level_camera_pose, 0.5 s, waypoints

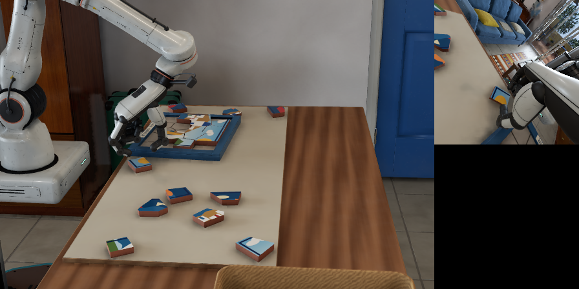R -220 650 1583, 1 100 1, -91 1 -41, 30, tips 23 30 157, 23 102 158, 9 62 105, -14 57 94, -31 55 85. Base. Camera 697, -1 37 93, 100 3 0
R445662646501600501409501459030t500500500i500500500m500500500r500500500l500500500 B500500500

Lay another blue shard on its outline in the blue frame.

R444664643500600500410500456030l500500499
